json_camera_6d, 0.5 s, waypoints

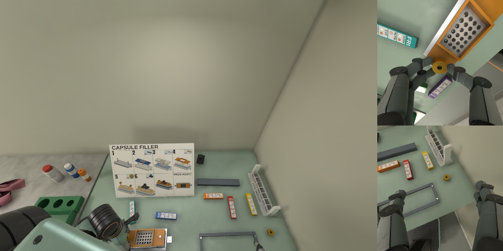R 313 440 498, 22 10 97, 95 21 -24, 126, tips 0 -75 146, 12 74 147, -12 74 147. L -256 462 600, 0 74 67, 58 55 -60, 22, tips 0 21 144, 12 -21 147, -12 -15 146. Base. Camera 823, 0 -74 -67
{"right": {"position": [0.313, 0.440, 0.498], "rotation": [0.230, -0.972, 0.054, 0.949, 0.212, -0.235], "gripper": 0.126, "thumb": [0.000, -0.075, 0.146], "index": [0.012, 0.074, 0.147], "middle": [-0.012, 0.074, 0.147]}, "left": {"position": [-0.256, 0.462, 0.600], "rotation": [0.815, -0.388, 0.430, 0.579, 0.551, -0.601], "gripper": 0.022, "thumb": [0.000, 0.021, 0.144], "index": [0.012, -0.021, 0.147], "middle": [-0.012, -0.015, 0.146]}, "base": [0.000, 0.000, 0.000]}

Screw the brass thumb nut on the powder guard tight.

{"right": {"position": [0.313, 0.440, 0.498], "rotation": [0.231, -0.972, 0.054, 0.949, 0.212, -0.235], "gripper": 0.126, "thumb": [0.000, -0.075, 0.146], "index": [0.012, 0.074, 0.147], "middle": [-0.012, 0.074, 0.147]}, "left": {"position": [-0.255, 0.461, 0.601], "rotation": [-0.178, -0.661, 0.729, 0.984, -0.120, 0.133], "gripper": 0.019, "thumb": [0.000, 0.020, 0.144], "index": [0.012, -0.021, 0.147], "middle": [-0.012, -0.011, 0.144]}, "base": [0.000, 0.000, 0.000]}
